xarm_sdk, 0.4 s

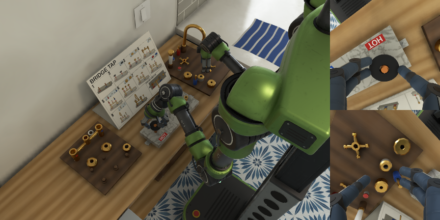R 494 -309 117, 0 0 -100, -69 72 0, 52, tips 0 -35 145, 12 34 147, -12 34 147. L 470 118 94, 1 0 -100, 59 81 0, 46, tips 0 32 145, 12 -31 146, -12 -32 146. Base. Camera -10 644 1262, 35 -44 -83, -78 -62 0
right.set_servo_cartesian([494.1, -309.0, 116.9, 179.9, 0.1, -136.2])
right.set_gripper_position(348)
right.move_thumb(0.0, -35.0, 145.5)
right.move_index(11.5, 33.7, 146.6)
right.move_middle(-11.5, 33.7, 146.6)
left.set_servo_cartesian([469.8, 117.5, 94.4, -180.0, 0.4, 143.6])
left.set_gripper_position(310)
left.move_thumb(0.0, 31.7, 144.8)
left.move_index(11.5, -30.7, 146.5)
left.move_middle(-11.5, -32.0, 146.2)
base.move(0.0, 0.0, 0.0)

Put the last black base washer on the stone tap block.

right.set_servo_cartesian([494.0, -309.0, 116.8, 179.9, 0.2, -136.2])
right.move_thumb(0.0, -35.2, 145.5)
right.move_index(11.5, 34.0, 147.0)
right.move_middle(-11.5, 34.0, 147.0)
left.set_servo_cartesian([470.1, 118.7, 85.2, -180.1, -0.1, 143.6])
left.set_gripper_position(212)
left.move_thumb(0.0, 20.4, 142.3)
left.move_index(11.5, -22.6, 145.0)
left.move_middle(-11.5, -22.2, 144.3)
base.move(0.1, 0.0, 0.0)
